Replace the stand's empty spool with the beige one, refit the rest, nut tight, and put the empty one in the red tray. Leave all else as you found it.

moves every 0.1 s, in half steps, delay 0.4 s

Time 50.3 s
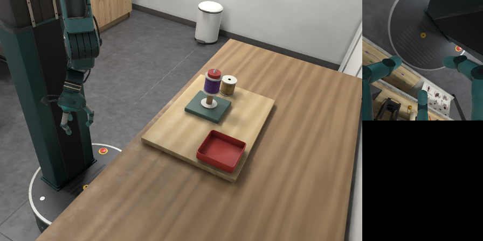C540 R412713480500600500532500595075t500453653i539523653m461523653e437609453

R500542500e500542500
R500542500e500542500
R500540500e500542498
R500540500e500542498
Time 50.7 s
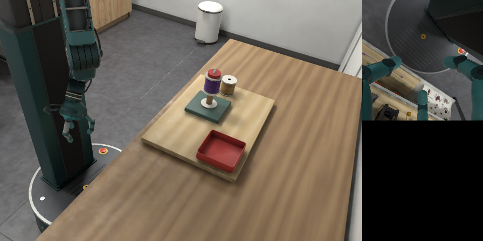C540 R412724480500600500532500595075t500453653i539523653m461523653e437618454

R500540500e500542498
R500544500e500542500
R500542500e500542500
R500540500e500542498
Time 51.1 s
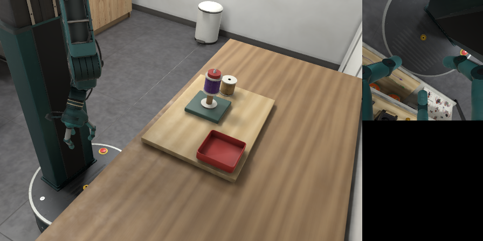C540 R412733480500600500532500595075t500453653i539523653m461523653e437627454

R500542500e500542500
R500544500e500542500
R500542502e500542500
R500540500e500542498
